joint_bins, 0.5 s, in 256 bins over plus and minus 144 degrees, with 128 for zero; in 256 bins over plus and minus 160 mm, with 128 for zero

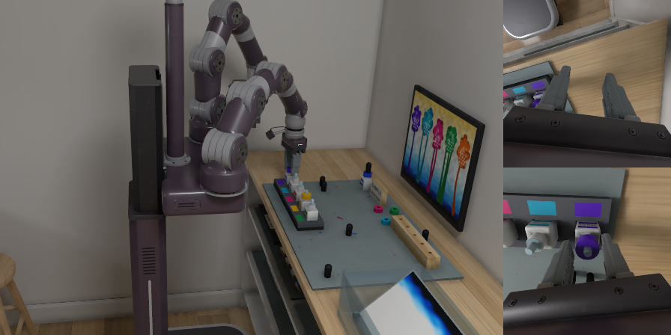R joints -53 46 21 65 0 48 40, 363 209 90, 0 0 -100, -22 97 0, 41. L joints 45 -4 26 119 0 38 -72, 256 387 204, 0 0 -100, 45 89 0, 46. Torso joints 703. Base. Camera -152 -1610 898, 18 90 -40, 98 -18 4

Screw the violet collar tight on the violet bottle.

128 128 128 128 128 127 72 110 128 128 128 128 128 128 128 126 128 128 128 128
